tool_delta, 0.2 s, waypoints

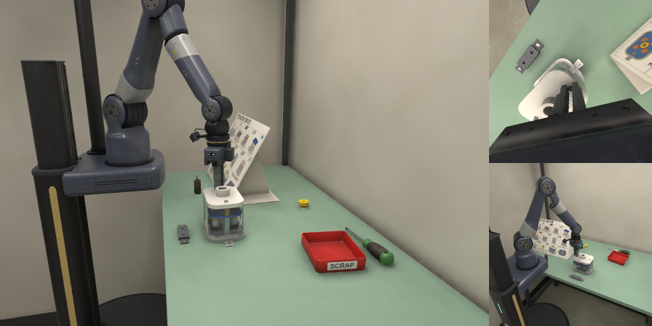R -77 335 972, 0 100 0, 25 0 97, 10. Base. Camera 1276, 0 27 96, 100 0 0

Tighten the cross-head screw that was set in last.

R500501500500500500490 B500500500
